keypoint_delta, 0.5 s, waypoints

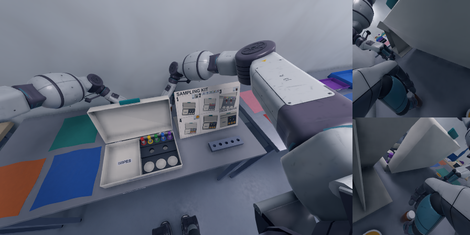R -47 609 630, 6 100 5, -71 8 -70, 46, tips 21 25 153, 30 92 154, 6 91 154. L -360 609 552, 0 100 0, -100 0 2, 10, tips 22 -41 152, 30 -72 154, 6 -73 154. Base. Head -14 50. Camera 673, 0 77 64, 100 0 0

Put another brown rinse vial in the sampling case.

R501504500495501497501499503t500500500i500499499m501501500 L500500499510500501489500502t502486496i499509497m500506497 B500500500 E500500
